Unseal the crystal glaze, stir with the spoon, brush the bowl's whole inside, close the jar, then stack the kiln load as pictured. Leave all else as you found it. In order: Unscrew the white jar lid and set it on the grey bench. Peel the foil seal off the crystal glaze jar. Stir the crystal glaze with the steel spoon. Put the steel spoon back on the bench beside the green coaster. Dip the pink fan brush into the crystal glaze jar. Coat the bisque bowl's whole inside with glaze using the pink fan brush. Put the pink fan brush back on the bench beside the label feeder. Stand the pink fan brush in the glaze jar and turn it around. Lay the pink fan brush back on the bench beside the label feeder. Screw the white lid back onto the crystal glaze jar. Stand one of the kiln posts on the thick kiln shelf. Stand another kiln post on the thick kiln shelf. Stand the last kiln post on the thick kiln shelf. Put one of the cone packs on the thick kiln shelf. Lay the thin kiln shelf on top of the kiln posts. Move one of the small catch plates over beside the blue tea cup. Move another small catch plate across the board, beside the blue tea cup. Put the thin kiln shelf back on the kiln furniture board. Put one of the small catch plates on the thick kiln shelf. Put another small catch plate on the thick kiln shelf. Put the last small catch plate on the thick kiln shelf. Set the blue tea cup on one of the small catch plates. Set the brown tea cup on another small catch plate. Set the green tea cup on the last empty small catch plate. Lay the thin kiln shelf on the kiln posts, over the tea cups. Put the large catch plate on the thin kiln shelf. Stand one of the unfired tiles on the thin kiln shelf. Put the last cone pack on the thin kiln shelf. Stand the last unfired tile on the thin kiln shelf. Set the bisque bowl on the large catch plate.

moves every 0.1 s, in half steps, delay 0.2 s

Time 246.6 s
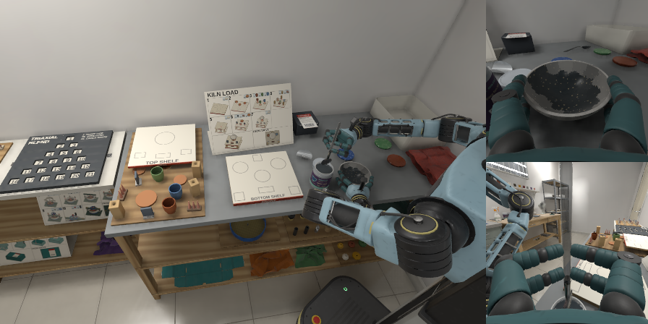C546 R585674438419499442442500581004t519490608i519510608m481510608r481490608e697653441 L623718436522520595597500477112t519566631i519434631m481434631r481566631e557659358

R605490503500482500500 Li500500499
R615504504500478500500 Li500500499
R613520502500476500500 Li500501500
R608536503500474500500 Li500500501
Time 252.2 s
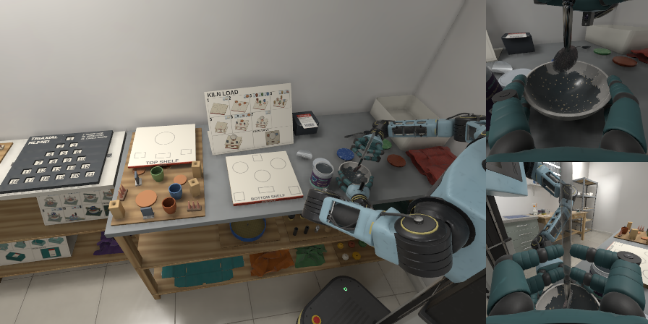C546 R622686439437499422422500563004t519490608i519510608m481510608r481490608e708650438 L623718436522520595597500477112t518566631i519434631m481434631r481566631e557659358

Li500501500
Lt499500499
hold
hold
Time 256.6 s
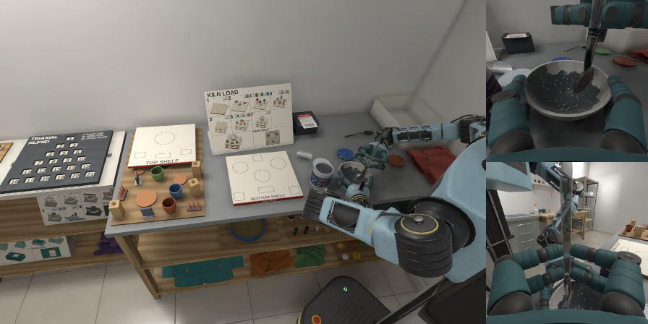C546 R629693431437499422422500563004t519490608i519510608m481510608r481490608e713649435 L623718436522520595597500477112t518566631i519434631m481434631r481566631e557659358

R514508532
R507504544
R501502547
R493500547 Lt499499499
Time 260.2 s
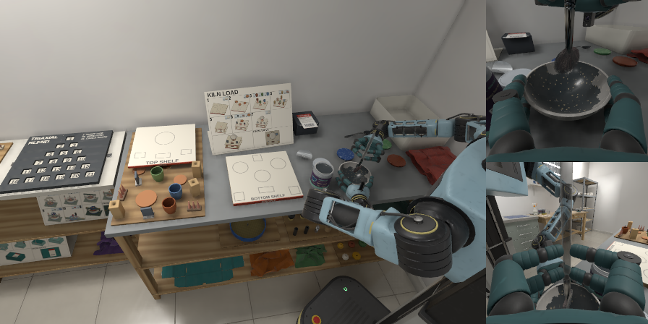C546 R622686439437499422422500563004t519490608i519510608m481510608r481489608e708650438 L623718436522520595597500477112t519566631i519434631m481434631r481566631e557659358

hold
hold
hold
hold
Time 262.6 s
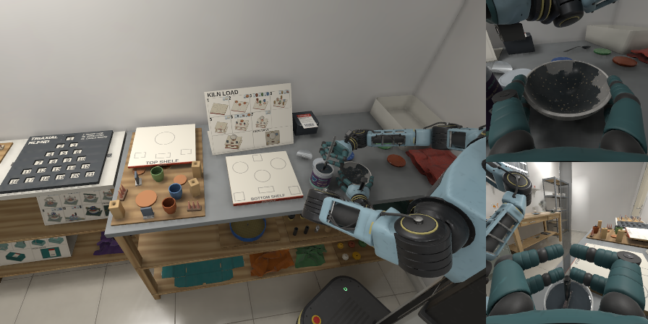C546 R585690438419499441441500581004t519490608i519510608m481510608r481490608e692660438 L623718436522521595597500477112t519566631i519434631m481434631r481566631e557659358

R501442499
R500450500
R499458499
R500462497
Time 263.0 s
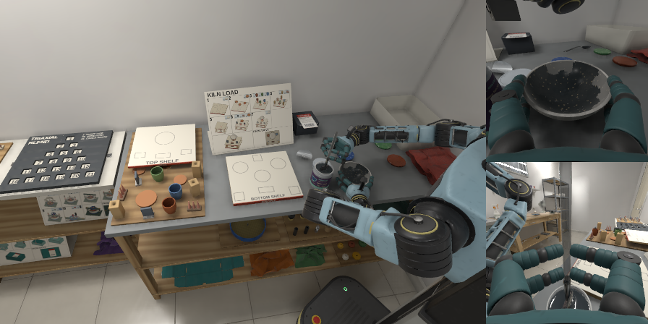C546 R585681438419499442442500581004t519490608i519510608m481510608r481490608e696656440 L623718436522520595597500477112t519566631i519434631m481434631r481566631e557659358

R500466497500500500500
R500476497
hold
Li500501501
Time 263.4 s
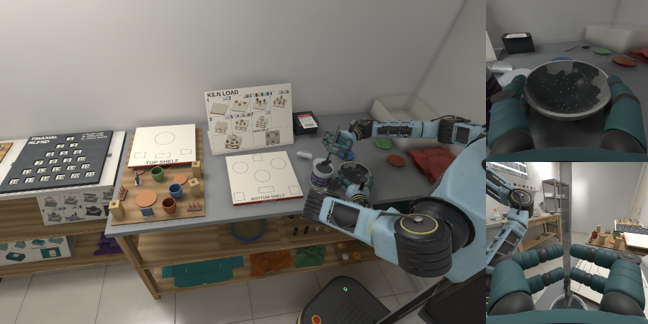C546 R585674438419499442442500581004t519490608i519510608m481510608r481490608e697654441 L623718436522520595597500477112t519566631i519434631m481434631r481566631e557659358

hold
hold
R538490499500502500500
R579484501500504500500
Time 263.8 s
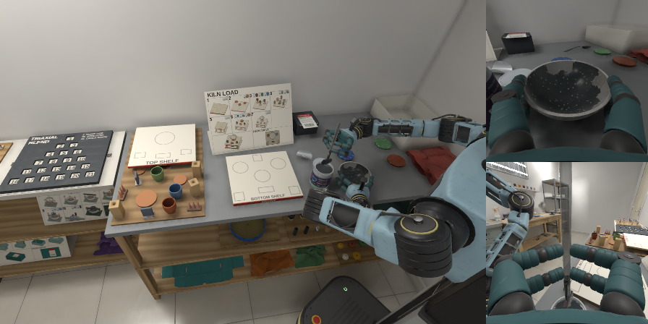C546 R585674438419499442442500581004t519490608i519510608m481510608r481490608e697654441 L623718436522520595597500477112t519566631i519434631m481434631r481566631e557659358

R609490504500506500500
R615502504500508500500 Lt499499501
R612520504500508500500
R605536503500506500500 Li500501500
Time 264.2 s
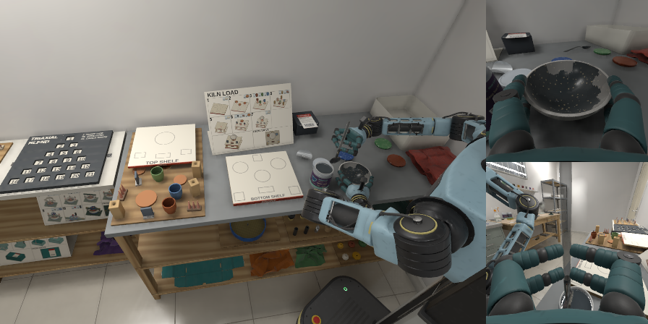C546 R599673439417499444444500583004t519490608i519510608m481510608r481490608e712647438 L623718436522520595597500477112t519566631i519434631m481434631r481566631e557659358

R591560504500506503500
R574572502500506503500 Lt499500500
R545558500m500492495
hold
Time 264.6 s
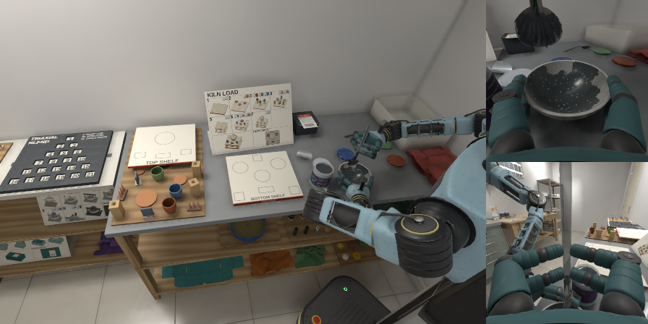C546 R617680440414499449449500586004t519490608i519510608m481510608r481490608e721642433 L623718436522520595597500477112t519566632i519434631m481434631r481566631e557659358

hold
Lt499500499
hold
hold
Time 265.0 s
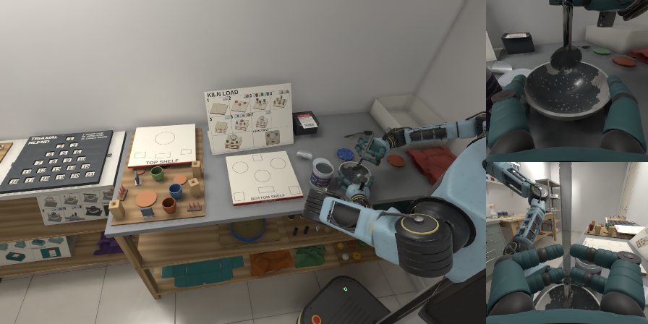C546 R621686440414499450450500586004t519490608i519510608m481510608r481490608e721643433 L623718436522520595597500477112t519566631i519434631m481434631r481566631e557659358

R497520479
R495540461
R494550446
R494546446
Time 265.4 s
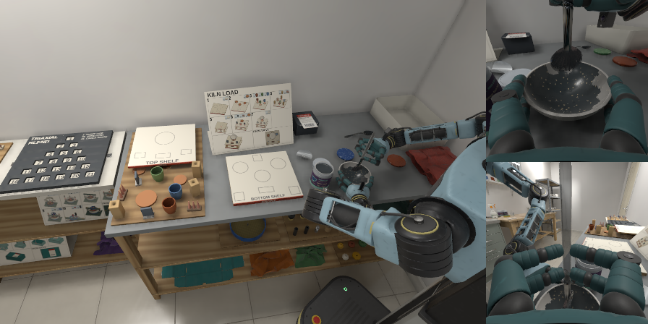C546 R621688439414499450450500586004t519490608i519510608m481510608r481490608e721644432 L623718436522521595597500477112t519566631i519434631m481434631r481566631e557659358

R493534454
R495518463
R498498472 Lt499499501i500502501
R502484477
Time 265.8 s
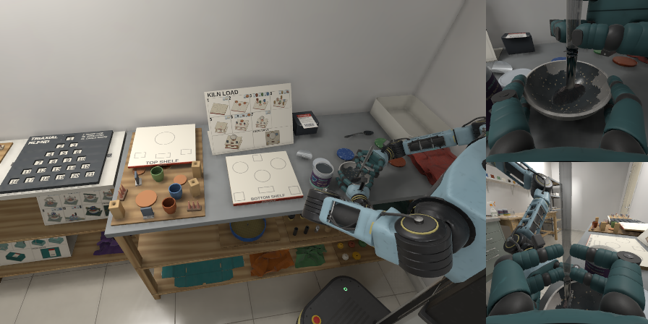C546 R620696430414498450450500586004t519490608i519510608m481510608r481490608e720648431 L623718436522521595597500477112t519566631i519434631m481434631r481566631e557659358

R503476481
R505476486
R505480488
R505488491
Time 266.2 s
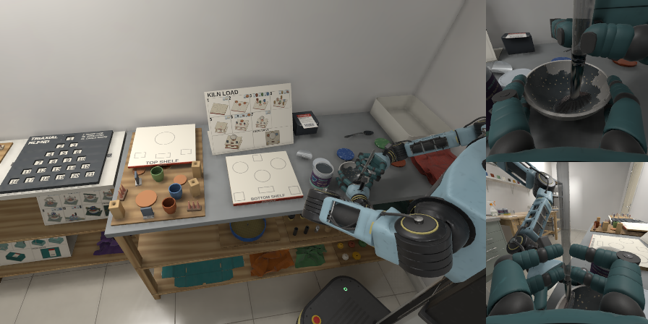C546 R620693426413499450450499587004t519489609i519510608m481511608r481490608e722645431 L623718436522520595597500477112t519566631i519434631m481434631r481566631e557659358

R505504497
R507516501 Lt499500500
R506524505t500506495i500492494r500509493
R505524507499500499500
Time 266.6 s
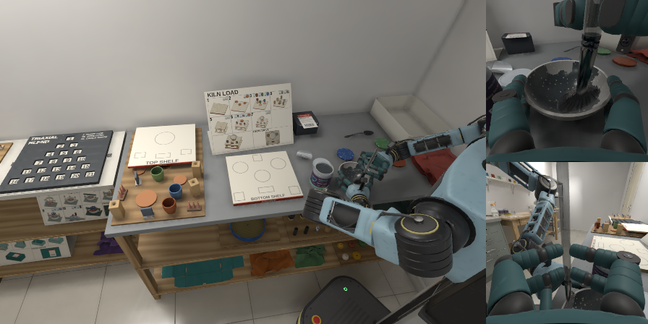C546 R621692426414499450450499586004t519489609i519510608m481511608r481490608e723644431 L623718436522520595597500477112t519566631i519434631m481434631r481566631e557659358

R504510501 Li500501500
R505494494
R506482487
R506476487
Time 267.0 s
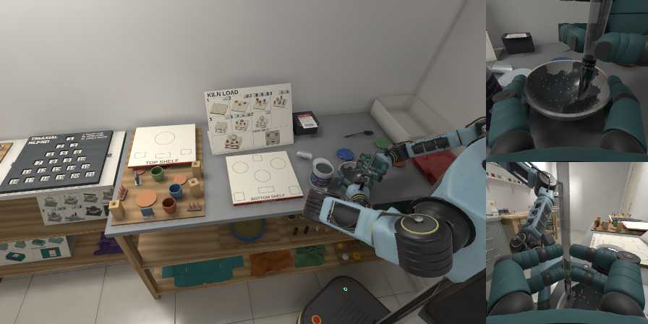C546 R623695427414499450450500586004t519489608i519510608m481511608r481490608e723645431 L623718436522521595597500477112t519566631i519434631m481434631r481566631e557659358

R508478491
R507484495
R506498500
R505514507 Li500501501
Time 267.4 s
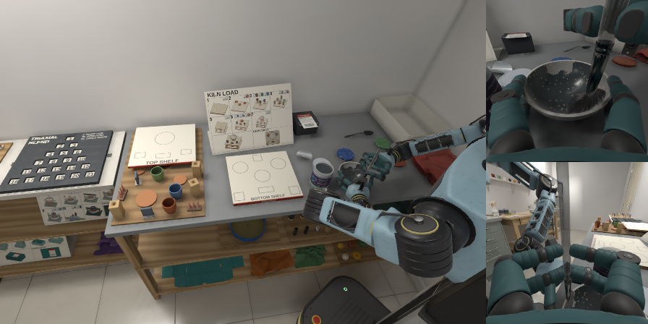C546 R624691425414500450450500586004t519489608i519510608m481511608r481490608e725641430 L623718436522520595597500477112t519566631i519434631m481434631r481566631e557659358

R505522510
R502524510
R500516506
hold
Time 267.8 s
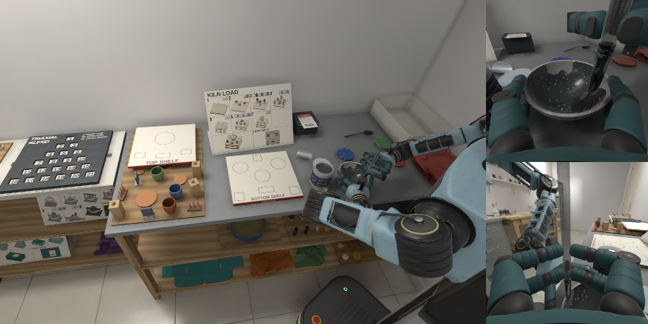C546 R625694427414499450450500586004t519489608i519510608m481511608r481490608e723644430 L623718436522521595597500477112t519566631i519434631m481434631r481566631e557659358

hold
hold
R509498502
R516496506
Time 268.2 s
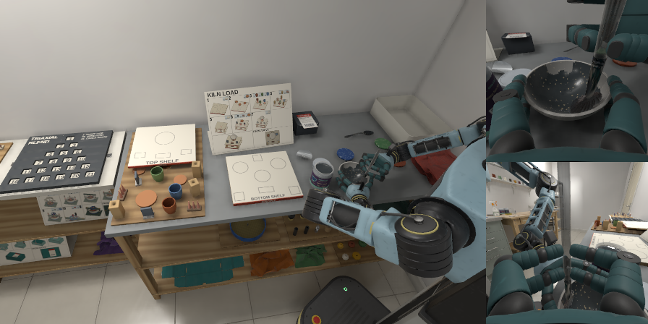C546 R625696428414499450450500586004t519489608i519510608m481511608r481490608e723644430 L623718436522520595597500477112t519566631i519434631m481434631r481566631e557659358

R522498517
R524500524
R523502531 Li500502500
R519502536
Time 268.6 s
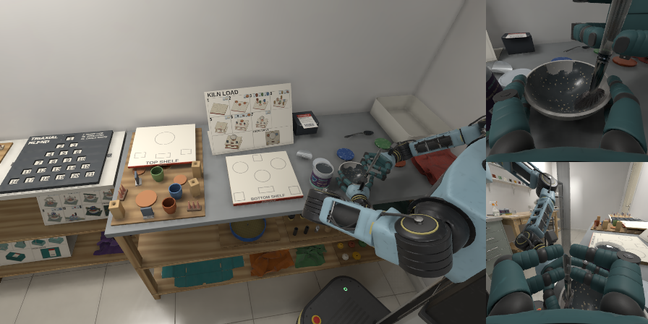C546 R628695430414499450450500586004t519490608i519510608m481511608r481490608e724643430 L623718436522520595597500477112t519566631i519434631m481434631r481566631e557659358

R513502539
R511502539
R505500539
R499500540
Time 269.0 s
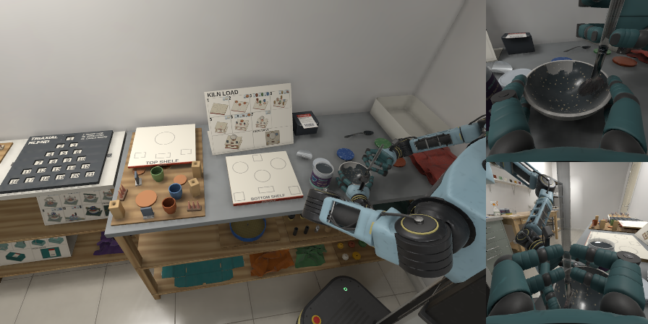C546 R631696437414499450450500586004t519490608i519510608m481511608r481490608e723644431 L623718436522521595597500477112t519566631i519434631m481434631r481566631e557659358

R492498539
R489498533 Lt499499499i500501500
R495500509 Li500501501
R503502481
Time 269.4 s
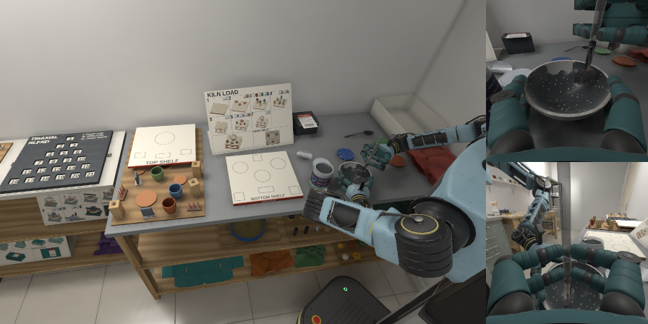C546 R631696444414499449449500586004t519490608i519510608m481511608r481490608e720647432 L623718436522521595597500477112t519566631i519434631m481434631r481566631e557659358

R508502461 Li500501501
R506500454 Lt499499501
R500498455
R493498456m500491493r500508494
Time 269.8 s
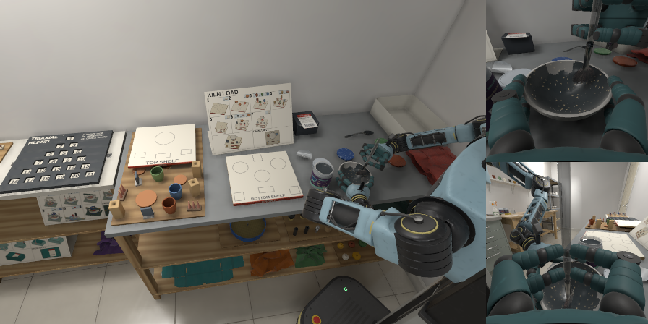C546 R631696441413499450450500587004t519490608i519510608m481511609r481490608e722645431 L623718436522521595597500477112t519566630i519434631m481434631r481566631e557659358

R489496458
R485496460
R481494464 Lt498500501
R477490474
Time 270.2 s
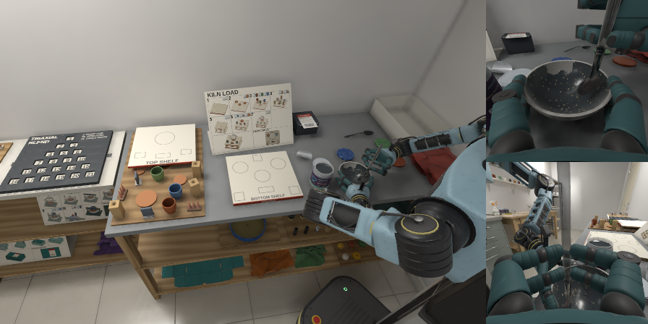C546 R630696433413499450450500587004t519490608i519510608m481511608r481490608e723643431 L623718436522520595597500477112t519566631i519434631m481434631r481566631e557659358

R473480503
R472468531
R473454551 Lt499499500
R473448554
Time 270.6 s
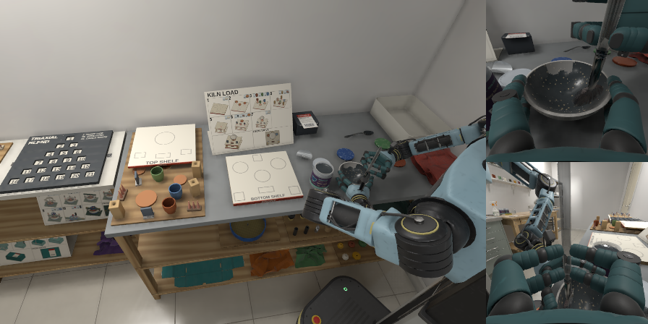C546 R626694431414499450450500586004t519490608i519510608m481511608r481490608e723644431 L623718436522520595597500477112t518566631i519434631m481434631r481566631e557659358

R481460536
R490480518
hold
hold
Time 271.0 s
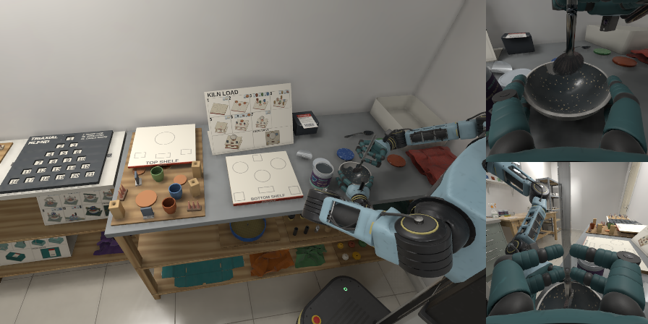C546 R621686440414499449449500586004t519490608i519510608m481511608r481490608e721643433 L623718436522520595597500477112t518566631i519434631m481434631r481566631e557659358

hold
hold
hold
hold
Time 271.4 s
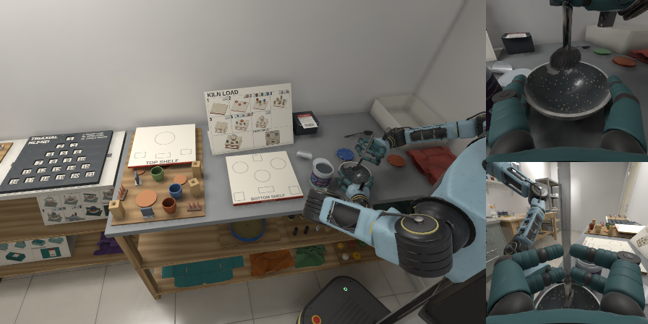C546 R621686440414499450450500586004t519490608i519510608m481511608r481490608e721643433 L623718436522520595597500477112t518566631i519434631m481434631r481566631e557659358

hold
hold
Li500501500
hold
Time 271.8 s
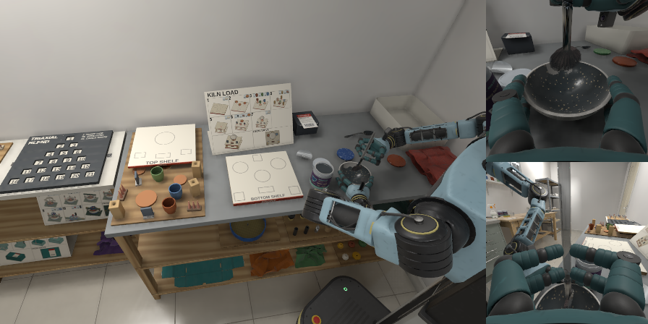C546 R621686440414499450450500586004t519490608i519510608m481511608r481490608e721643433 L623718436522520595597500477112t518566631i519434631m481434631r481566631e557659358

hold
hold
Lt499500500
hold
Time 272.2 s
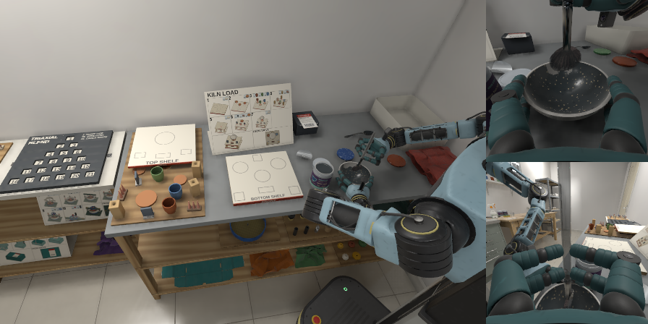C546 R621686440414499450450500586004t519490608i519510608m481511608r481490608e721643433 L623718436522520595597500477112t518566631i519434631m481434631r481566631e557659358

Rt500505497i500491493r500508495
Lt500499500
R500498497
Li500501501
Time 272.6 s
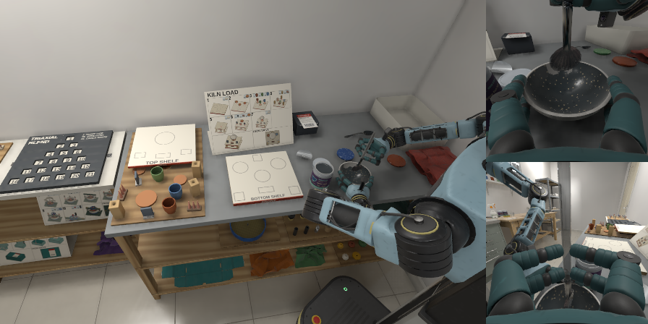C546 R621686440414499450450500586004t519490608i519510608m481511608r481490608e721643433 L623718436522520595597500477112t518566631i519434631m481434631r481566631e557659358

Lt499500500
hold
hold
hold
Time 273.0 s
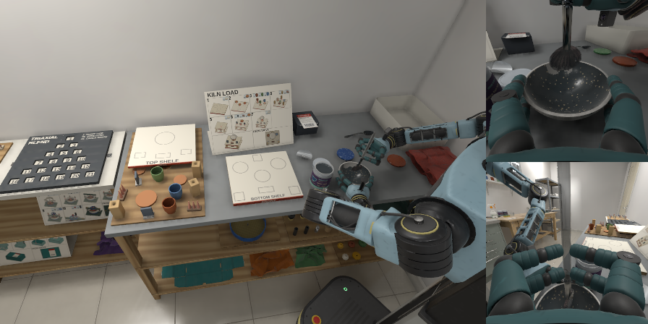C546 R621686440414499450450500586004t519489608i519510608m481511608r481490608e721643433 L623718436522521595597500477112t519566631i519434631m481434631r481566631e557659358

hold
hold
hold
hold
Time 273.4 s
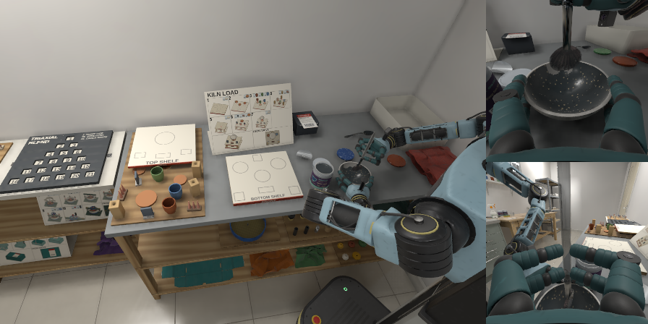C546 R621686440414499450450500586004t519489608i519510608m481511608r481490608e721643433 L623718436522521595597500477112t519566631i519434631m481434631r481566631e557659358

hold
hold
Lt498500501
hold
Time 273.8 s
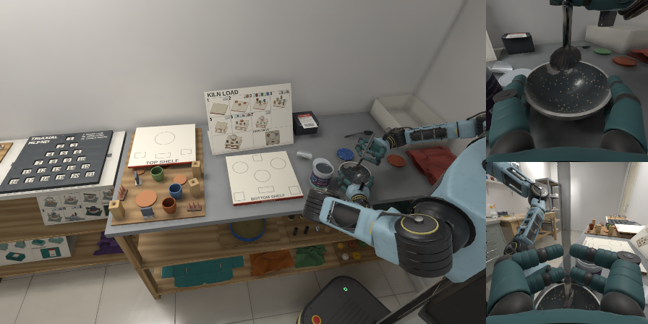C546 R621686440414499450450500586004t519489608i519510608m481511608r481490608e721643433 L623718436522521595597500477112t519566631i519434631m481434631r481566631e557659358

hold
Li500502500
Lt499499500
Rm500490492
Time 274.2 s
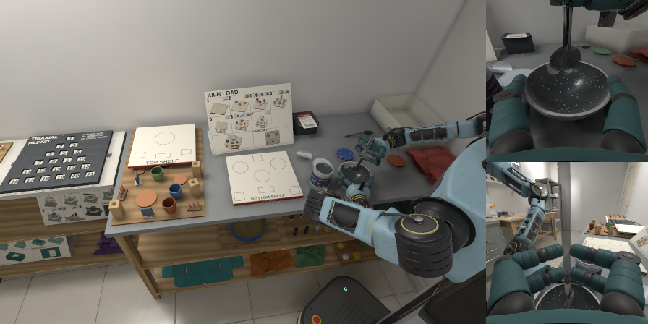C546 R621686440414499450450500586004t519489608i519510608m481511608r481490608e721643433 L623718436522520595597500477112t518566632i519434631m481434631r481566631e557659358

Li500501500
Lt499499499
hold
hold
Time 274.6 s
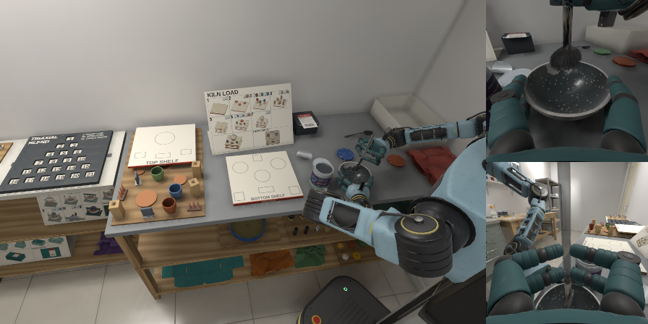C546 R621686440414499450450500586004t519489608i519510608m481510608r481490608e721643433 L623718436522520595597500477112t519566631i519434631m481434631r481566631e557659358

hold
hold
Li500501501
Lt499499501
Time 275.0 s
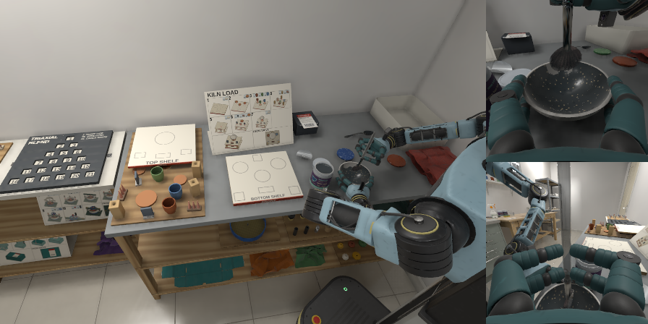C546 R621686440414499450450500586004t519489608i519510608m481510608r481490608e721643433 L623718436522521595597500477112t519566630i519434631m481434631r481566631e557659358

hold
hold
Lt499500501
hold
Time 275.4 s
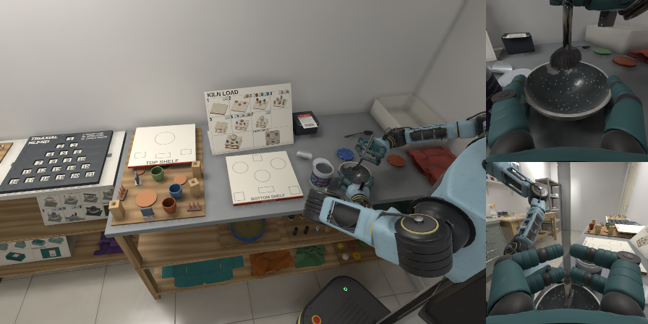C546 R621686440414499450450500586004t519489608i519510608m481510608r481490608e721643433 L623718436522521595597500477112t519566631i519434631m481434631r481566631e557659358

hold
hold
R505520515
R510540533
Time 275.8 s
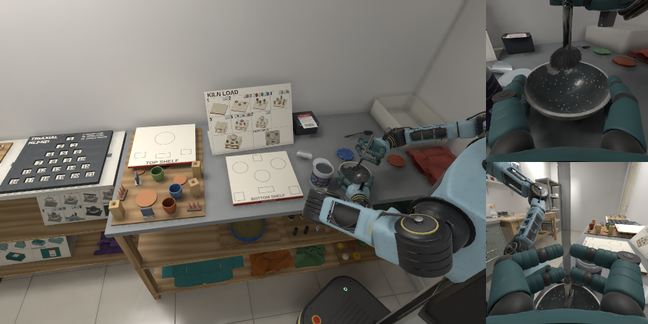C546 R621686440414499450450500586004t519489608i519510608m481510608r481490608e721643433 L623718436522520595597500477112t519566632i519434631m481434631r481566631e557659358

R512552546 Lt499499500
R511548545
R509534538
R509516529
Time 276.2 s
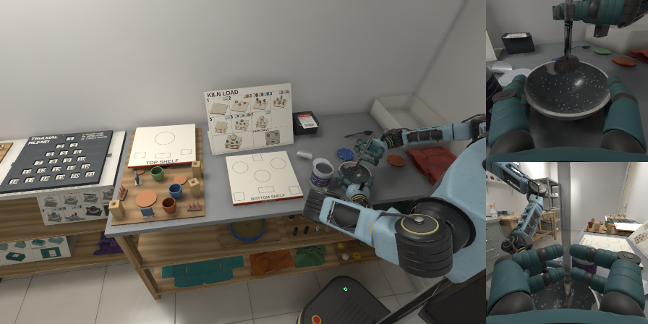C546 R624694448414499450450500586004t519489608i519510608m481510608r481490608e716649433 L623718436522521595597500477112t519566631i519434631m481434631r481566631e557659358

R504498522 Lt499499500
R499484516
R496476513
R496474510
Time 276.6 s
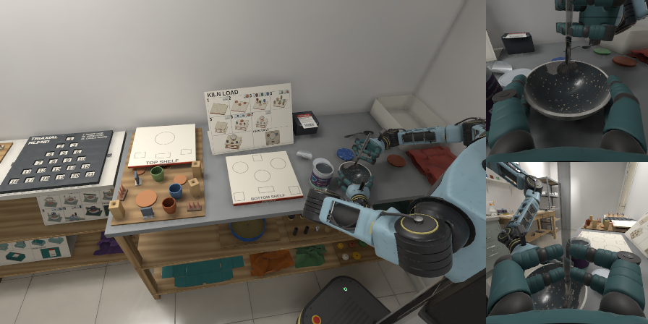C546 R625695452414499450450500586004t519489608i519510608m481510608r481490608e714651434 L623718436522521595597500477112t519566631i519434631m481434631r481566631e557659358

R495480509 Lt499500500
R493488505
R492502500
R491516495
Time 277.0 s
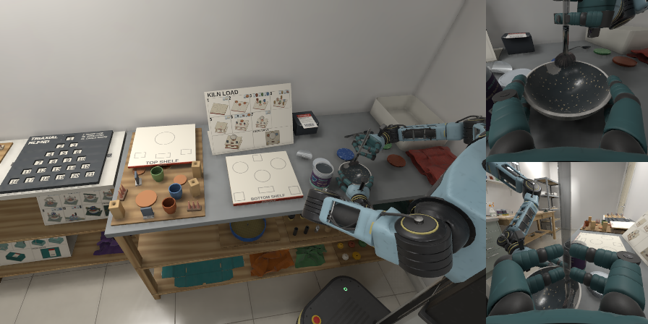C546 R624691454414499450450500586004t519489608i519510608m481510608r481490608e714649435 L623718436522520595597500477112t519566631i519434631m481434631r481566631e557659358

R492524491
R492524491
R493510496
R493496502
